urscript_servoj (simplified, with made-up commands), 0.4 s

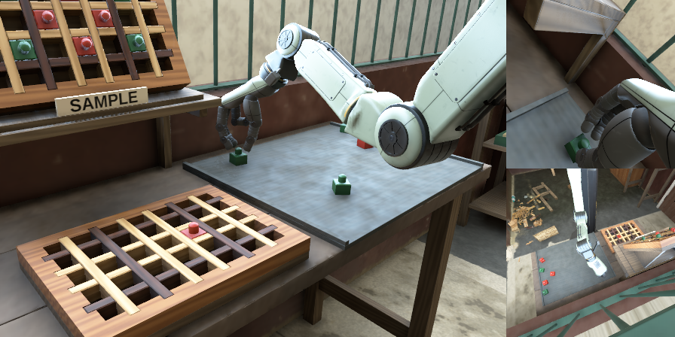R joints -21 28 86 20 -82 -31, 646 313 61, -1 0 -100, 58 82 0, 23, tips 19 36 149, 30 78 150, 8 78 150, -14 48 80. Torso joints 578. Base. Camera -332 433 393, 92 -14 -37, -15 -99 3
servoj([-0.3737, 0.4809, 1.4979, 0.3443, -1.4299, -0.5341])
rq_move(203)
set_thumb([0.019, 0.036, 0.149])
set_index([0.030, 0.078, 0.150])
set_middle([0.008, 0.078, 0.150])
set_ring([-0.014, 0.048, 0.080])
set_torso([0.578])
set_base([0.000, 0.000, 0.0000])

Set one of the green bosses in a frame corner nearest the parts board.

servoj([-0.3747, 0.4732, 1.4801, 0.3453, -1.4042, -0.5425])
rq_move(234)
set_thumb([0.019, 0.044, 0.149])
set_index([0.030, 0.070, 0.150])
set_middle([0.008, 0.072, 0.150])
set_ring([-0.014, 0.049, 0.079])
